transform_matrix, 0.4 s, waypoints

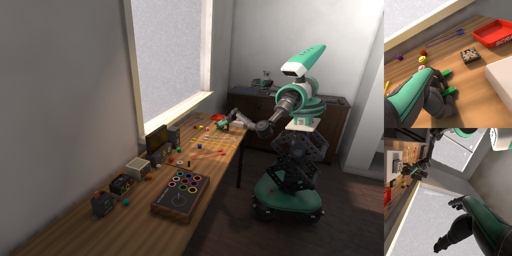R 521 -212 294, 84 52 -14, -45 82 35, 96, tips 15 -12 123, 21 106 124, 4 106 125, -13 107 122, -28 104 102. L 525 267 -5, 6 -21 -98, -96 -28 0, 13, tips 17 -27 106, 18 -67 108, 6 -44 74, -10 -40 66, -22 -39 60. Base. Camera -266 1699 746, 56 -72 -41, -79 -62 0
right matrix: -0.295 -0.450 0.843 0.521 0.233 0.822 0.521 -0.212 -0.927 0.350 -0.138 0.294; gripper: 0.096; thumb: 0.015 -0.012 0.123; index: 0.021 0.106 0.124; middle: 0.004 0.106 0.125; ring: -0.013 0.107 0.122; little: -0.028 0.104 0.102
left matrix: 0.276 -0.959 0.059 0.525 -0.936 -0.282 -0.209 0.267 0.217 0.003 -0.976 -0.005; gripper: 0.013; thumb: 0.017 -0.027 0.106; index: 0.018 -0.067 0.108; middle: 0.006 -0.044 0.074; ring: -0.010 -0.040 0.066; little: -0.022 -0.039 0.060
base: 0.000 0.000 0.000

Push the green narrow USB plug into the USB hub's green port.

right matrix: -0.297 -0.450 0.842 0.522 0.232 0.822 0.521 -0.212 -0.926 0.350 -0.140 0.293
left matrix: 0.279 -0.959 0.053 0.525 -0.936 -0.284 -0.209 0.268 0.215 0.009 -0.976 -0.011; gripper: 0.010; thumb: 0.017 -0.030 0.106; index: 0.018 -0.064 0.108; little: -0.021 -0.039 0.060
